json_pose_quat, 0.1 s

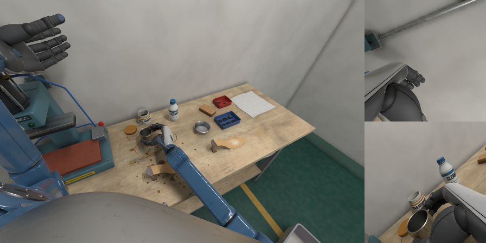R 586 389 69, 3 92 -38, 100 -3 0, 60, tips 21 23 176, 34 105 178, 9 105 178, -14 58 81, -31 58 74. L 517 572 597, 90 -39 17, -43 -81 40, 136, tips 21 15 175, 30 -148 177, 6 -149 178, -18 -150 173, -40 -147 146. Camera 133 31 725, 67 22 -71, 32 -95 0
{"right": {"position": [0.586, 0.389, 0.069], "rotation": [0.386, -0.596, -0.579, -0.400], "gripper": 0.060, "thumb": [0.021, 0.023, 0.176], "index": [0.034, 0.105, 0.178], "middle": [0.009, 0.105, 0.178], "ring": [-0.014, 0.058, 0.081], "little": [-0.031, 0.058, 0.074]}, "left": {"position": [0.517, 0.572, 0.597], "rotation": [0.309, 0.643, 0.003, 0.701], "gripper": 0.136, "thumb": [0.021, 0.015, 0.175], "index": [0.030, -0.148, 0.177], "middle": [0.006, -0.149, 0.178], "ring": [-0.018, -0.150, 0.173], "little": [-0.040, -0.147, 0.146]}}

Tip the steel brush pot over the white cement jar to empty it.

{"right": {"position": [0.587, 0.389, 0.089], "rotation": [0.386, -0.596, -0.579, -0.401], "gripper": 0.046, "thumb": [0.023, 0.051, 0.171], "index": [0.033, 0.090, 0.175], "middle": [0.008, 0.091, 0.174], "ring": [-0.015, 0.059, 0.080], "little": [-0.030, 0.059, 0.073]}, "left": {"position": [0.517, 0.571, 0.597], "rotation": [0.308, 0.643, 0.002, 0.701]}}
